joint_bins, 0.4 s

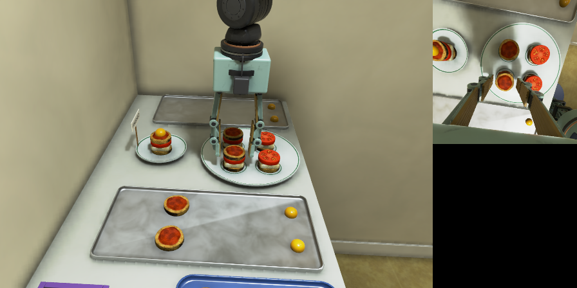R joints 31 36 120 0 25 57, 587 -341 68, 0 0 -100, -100 -3 0, 72. Torso joints 150. Camera 621 340 521, 2 -83 -55, -100 -4 3

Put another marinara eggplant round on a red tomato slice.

118 121 124 128 140 138 104 128
